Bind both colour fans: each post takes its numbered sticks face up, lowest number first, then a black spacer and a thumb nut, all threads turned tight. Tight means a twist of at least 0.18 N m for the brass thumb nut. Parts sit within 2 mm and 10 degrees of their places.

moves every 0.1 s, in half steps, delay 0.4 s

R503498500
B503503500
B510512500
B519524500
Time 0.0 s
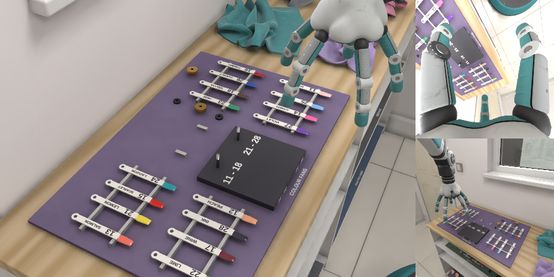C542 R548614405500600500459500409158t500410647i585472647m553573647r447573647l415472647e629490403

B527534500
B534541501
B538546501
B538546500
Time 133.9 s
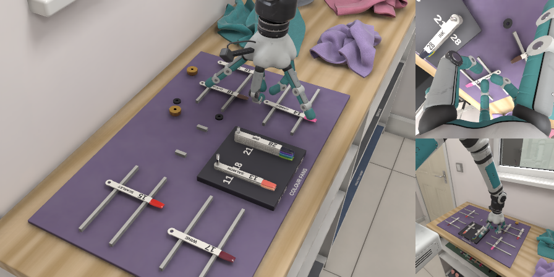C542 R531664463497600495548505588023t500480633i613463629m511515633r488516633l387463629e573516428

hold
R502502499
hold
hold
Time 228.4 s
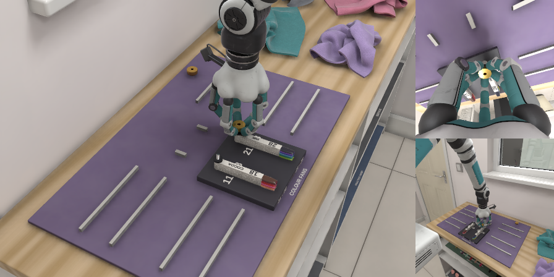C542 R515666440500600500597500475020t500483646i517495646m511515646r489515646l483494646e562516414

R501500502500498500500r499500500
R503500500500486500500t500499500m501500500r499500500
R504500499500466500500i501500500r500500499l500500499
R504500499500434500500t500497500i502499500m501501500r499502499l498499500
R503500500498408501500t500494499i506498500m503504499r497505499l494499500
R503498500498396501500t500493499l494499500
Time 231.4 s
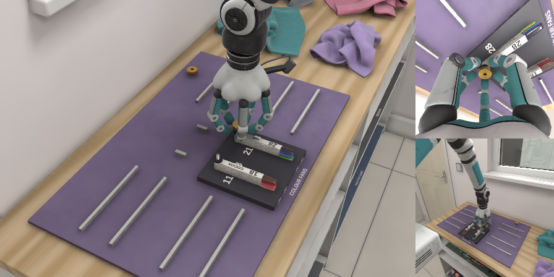C542 R515666440500600500454500411036t500474647i525492646m515521646r485521646l475492647e562516415

R501498502500392500500
R503498500500414500500
R503498500498454501500
hold
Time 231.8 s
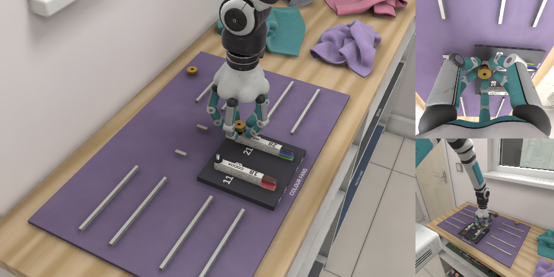C542 R515666440500600500530500405036t500474647i525492646m515521646r485521646l476492647e562517415

hold
hold
Rt500503500i498500500m498498500r501498500l503501500
Rt500505500i496501500m497496500r502497500l505502500
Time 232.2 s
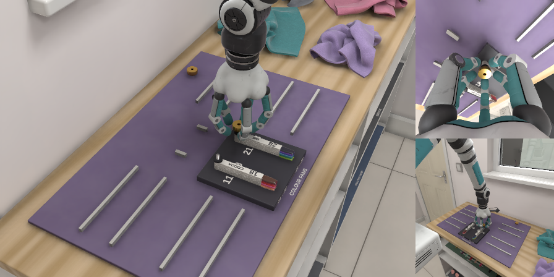C542 R515666440500600499572499431036t500474647i525492646m515521646r485521646l476492647e562517415

Rt500505500l505502500
Rt500505500i496501500m497496500r502497500l506502500
Rt500505500i496501500m497496500r502497500l506502499
R503500500500502500500t500505500i496501500m497496500r502497500l503501499
R503500500500514500500t500501500i496502500m500499500r503496500l501500499
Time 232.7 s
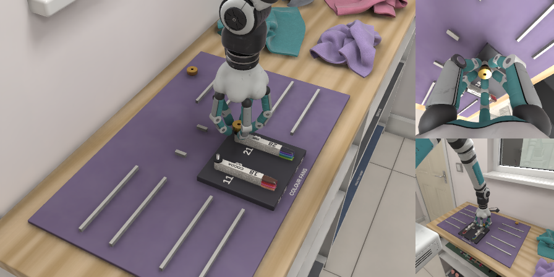C542 R515666440500600499572499431030t500477647i523493646m514519647r486519646l478493647e562517415

R503500500500534500500t500502499i499500500m499498499r500499500l502501499
R503500500500566500500t500508496i492503496m494491495r505493496l511503495
R503500500500592500500t500514492i484506490m488485489r509486490l519506489
R503500500500604500500t500518490i479508486m485480485r513482486l524507485
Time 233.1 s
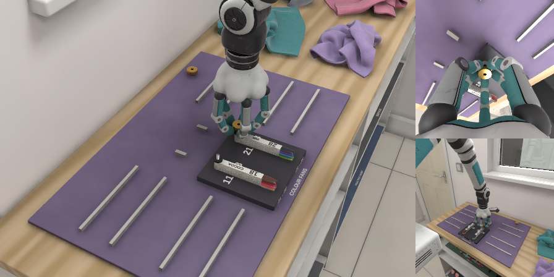C542 R515666440500600499571499430023t500481648i519494647m512516647r488517647l481494647e562517415

R502498499500608500500r512482487
R502498499500608500500t500516491l522507486
R502498499500608500500
R502498499500608500500
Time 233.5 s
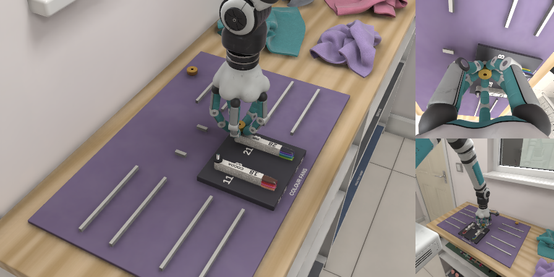C542 R515666440500600499526499403021t500483646i517494646m511515647r489516646l483495646e562517415

R502498499500606500500
R502498499500606500500
R502498499500608500500
R500498500500608500500
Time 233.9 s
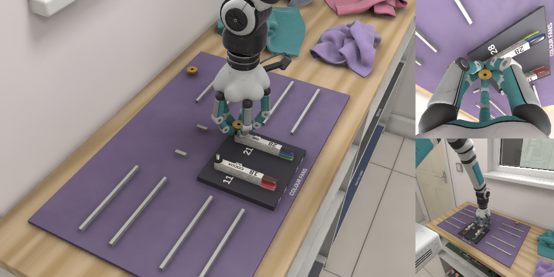C542 R515666440500600500449500414020t500483646i517494646m511515646r490516646l483494646e562517415

R500498500500608500500
R500498500500608500500m486481486r510482488
R500498500500608500500
R501498502500606500500
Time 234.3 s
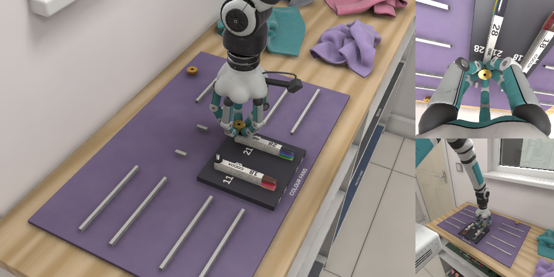C542 R515667440500600500401500484020t500483646i517494646m511515646r490516646l483494646e562517415

R501498502501606502500i481509488
R501498502501608502500
R501498502500608500500
R501498502500608500500
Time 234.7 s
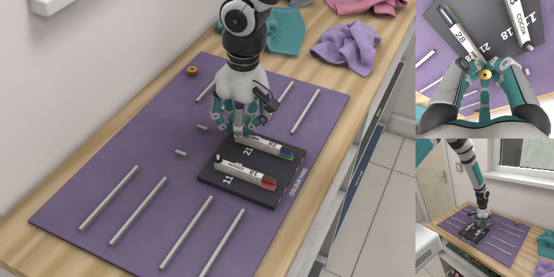C542 R515667440500600500414500551020t500483646i517494646m511515646r489515646l483494646e562517414

R501498502500608500500
R501498502501606502500
R502498503501606502500l521509487
R502498503500608500500
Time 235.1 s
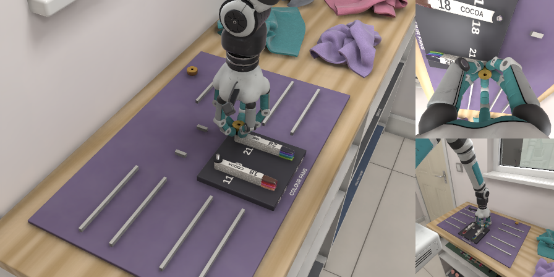C542 R515667440501600500475500597020t500483646i517494646m511515646r489515646l483494646e561517414

R504498502500608500500
R504498502500608500500
R503498500500608500500
R503498500500608500500
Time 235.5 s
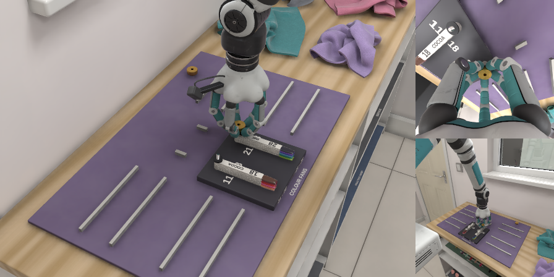C542 R515667440500600500551499586020t500483646i517494646m510515646r489515646l483494646e561517414

R503498500501606502500
R503498500501586502500
R503498500500546500500
hold
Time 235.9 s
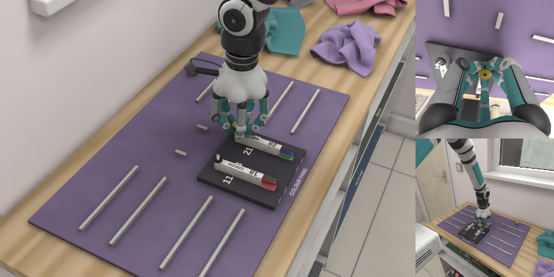C542 R515667440501600500599500514020t500483646i517494646m510515646r489515646l483494647e561517415

R503498500500502500500
hold
hold
Rt500509495i489505494m493488493r506490494l512505493
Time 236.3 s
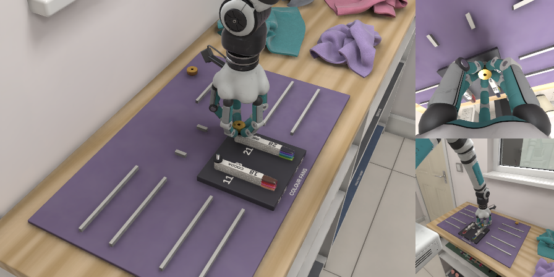C542 R515667440500600500597500474020t500483646i517494646m510515646r489515646l483494647e562517415

Rt500501500i499500500m499499500r501499500l501501500
Rt500499500i501500500m500501500r500501500l499500500
R503498500500498500500
R503498500500484500500t500500499i500500499m500500499r500500499l500500499
R503498500500466500500t500499499i501500499m501501499r499500499l499500499
R503498500500436500500t500496499i504499499m503503499r497503499l496499499
R503498500500408500500t500492499i507498500m505505499r496506500l493499499
R503498500500394500500t500493500i506498501m503504500r497505501l494499500
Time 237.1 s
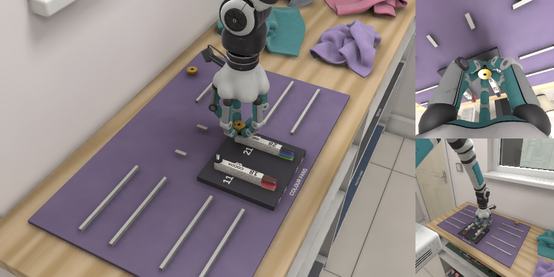C542 R515666440500600500597500475024t500481647i519493646m511517647r488517646l481494647e562517415

R502498499500394500500t500497500i503499501l497499500
R500498500500394500500t500500501m500500501r500500501
R501498502500392500500
R503498500500392500500
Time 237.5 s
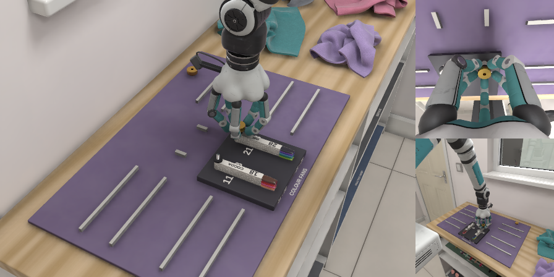C542 R515666440500600500598500519031t500477646i522493645m514519646r486519645l478493646e562517415

R503498500498394501500
R501498502498394501500l500500501
R501500502500392500500
R503500500500392500500
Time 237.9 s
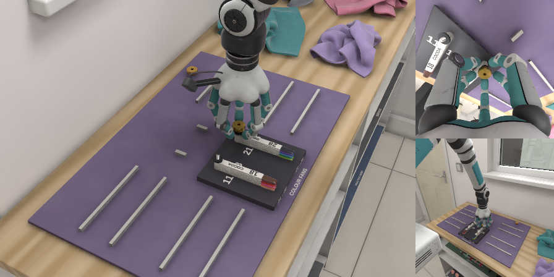C542 R515666440501600500556499583037t500474647i525492646m515521647r484522647l475492646e562517414

R502498499500394500500
R503498500500394500500
R503498500500392500500
R503498500500392500500
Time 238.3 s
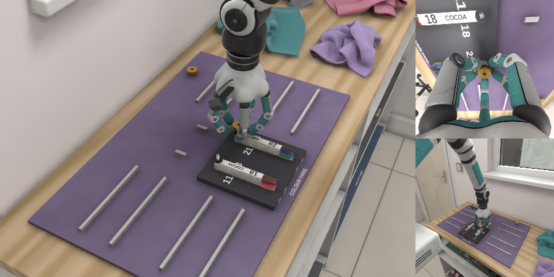C542 R515667440500600500481500598036t500474647i525492646m515521647r484521647l475492647e562517415

R501498502500394500500
R500498500500394500500
R502498499500394500500
R503498500500392500500
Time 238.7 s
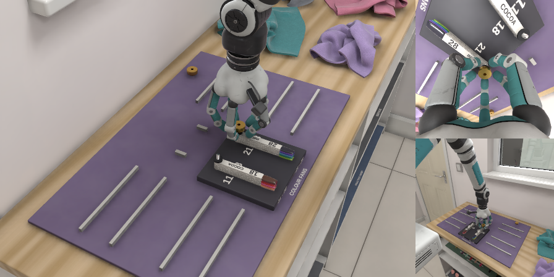C542 R515667440500600500417500555036t500474647i525492646m515521647r484521647l475492647e562517415

R503498500500392500500
R503498500500394500500
R503498500500394500500
R501498502500392500500
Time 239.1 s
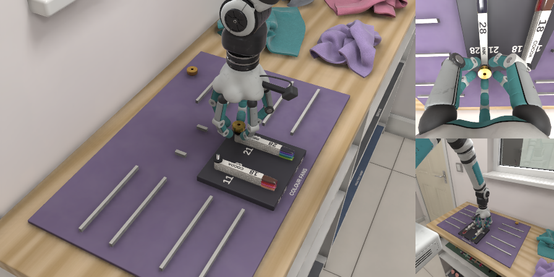C542 R515666440500600500402500481036t500474647i525492646m515521647r484521647l475492647e562517415

R501498502500392500500
R502500499500394500500
R502500499500394500500
R503498500500394500500
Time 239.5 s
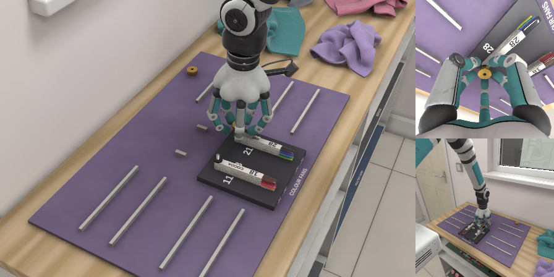C542 R515666440500600500445500417036t500474647i525492646m515521647r484521647l475492647e562517415

R503498500498392501500
R503498500498412501500
R501498502500454500500
hold
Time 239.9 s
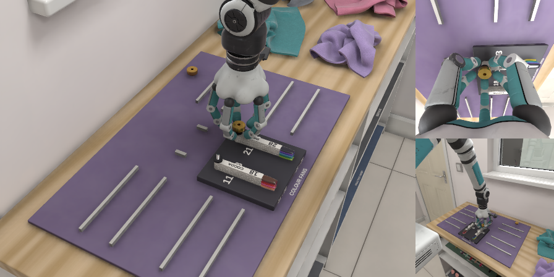C542 R515667440500600500520500402036t500474647i525492646m515521647r484521647l475492647e562517415

hold
hold
Rt500504500i498501501m498497500r502498500l504501500
Rt500506500i496501501m497496500r503496500l506502500
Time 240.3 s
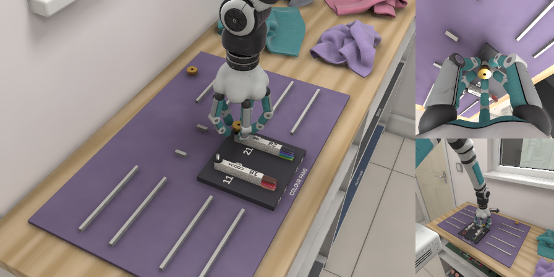C542 R515666440500600500571499430036t500474647i525492646m515521647r484521647l475492647e562517415

Ri495502500m497496500r503496500
Rt500506500i494502500m497495500r503496500l506502500
Rt500506500i494502500m497495500r503496500l506502500
Rt500506500i494502500m497495500r503496500l506502500
R503498500500514500500t500502499i498501499m498498499r501498499l503501498
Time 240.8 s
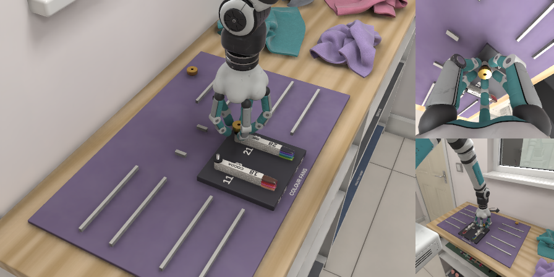C542 R515666440501600500572499430031t500477647i524492647m514519647r486520647l477493647e562517415

R503500500500536500500t500508495i490503494m493490493r506491494l511504493
R503500500500566500500t500514491i482506488m488484487r511484488l519506487
R503500500500592500500t500518489i477508484m485480484r514481485l524508484
R503498500501604502500t500517490i479508486r513481486l523507485
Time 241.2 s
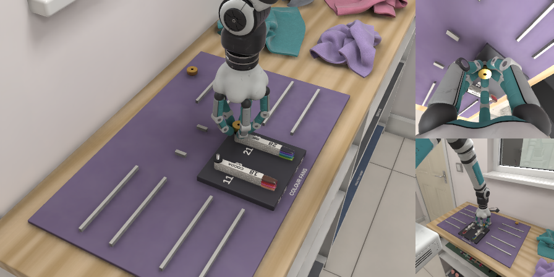C542 R515666440500600500572500430023t500482648i519494648m512516648r488517648l482494648e562517415

R502496499501606502500m486481486r512481487
R502496499500606500500t500516491
R502498499500608500500i480509487l522508486
R502498499500608500500
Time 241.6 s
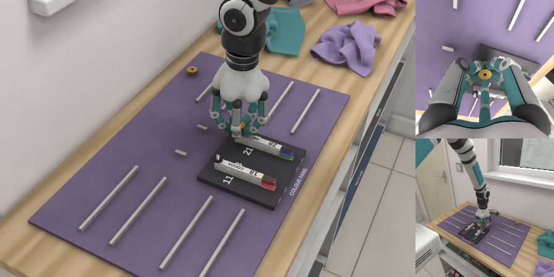C542 R515667440500600500534500406020t500483647i517494646m511515647r490516646l483494647e562517415

R502496499500606500500
R500496500500606500500
R500498500500608500500
R500498500501608502500
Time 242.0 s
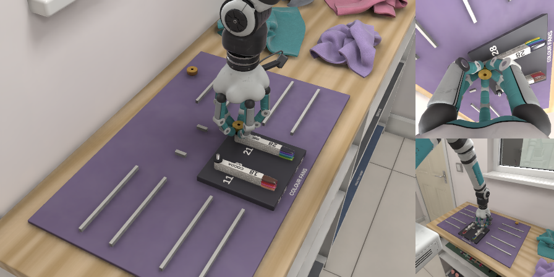C542 R515667440500600500458500409020t500483646i517494646m511515646r489515646l483494647e562517415

R500496500501606502500
R500496500498606501500
R501498502498606501500
R501496502500608500500
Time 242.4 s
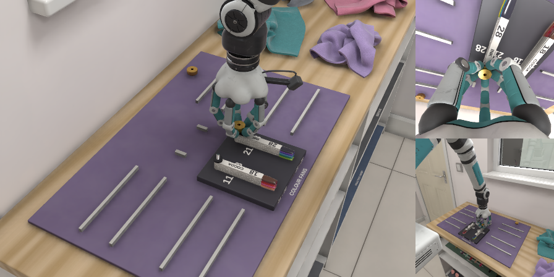C542 R515667440500600500406500466020t500483647i517494646m510515646r489515646l483494647e562517415

R501496502500608500500
R501498502500608500500i480509487m487480486r511480487
R501496502500606500500
R501496502500606500500
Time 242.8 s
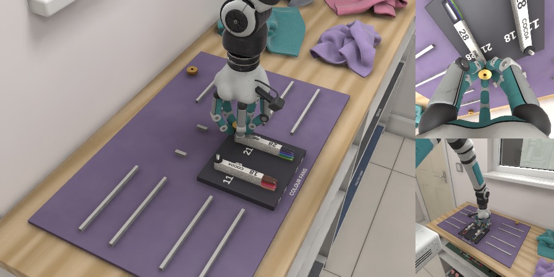C542 R515667440500600500409500542020t500483647i517494646m510515646r489515646l483494647e562517415

R501498502501608502500
R501498502501608502500
R501496502500606500500
R502498503500606500500
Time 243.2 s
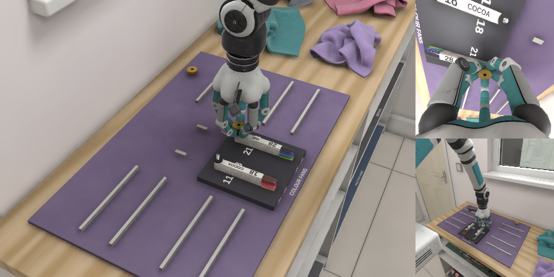C542 R515667440501600500465500594020t500483647i517494646m511515647r489515646l483494647e561517415

R504498502500606500500
R503496500500608500500
R503498500500608500500i480510487l522509486
R503498500500606500500
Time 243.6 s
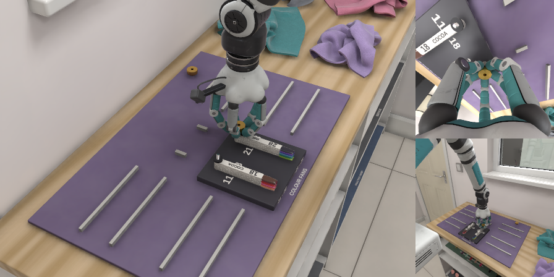C542 R515667440500600500542500591020t500483647i517494646m510515646r489515646l483494647e561517415

R503496500500606500500
R503498500500588500500
R503498500500546500500
hold
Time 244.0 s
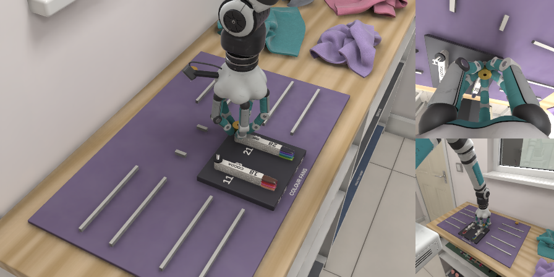C542 R515667440500600500597500525020t500483647i517494646m510515646r489515646l483494647e561517415

hold
Rt500513492i484508490m490483489r510484489l518508489
Rt500505498i494503497m496493497r504494497l507503497
Rt500499500i501500500m500501500r500501500l499500500
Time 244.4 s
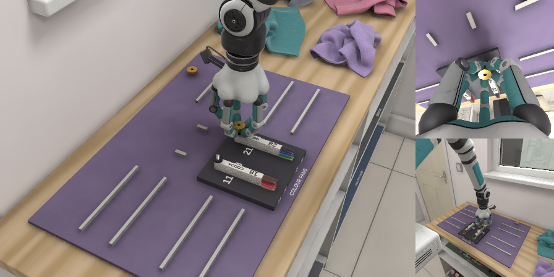C542 R515667440500600499597500476020t500483647i517495646m510515647r489515646l483494647e561517415

R504498499500498500500
R503498500500486500500m500500499r499500499
R503498500500466500500t500500499i500500499m500500499r499500499l500500499
R503498500500436500500t500498499i502499499m502502499r498502499l498500499
R503498500500408500500t500493499i506498499m505505499r497506500l494499499
R503498500500396500500t500492499i506498500m505505500l493499499
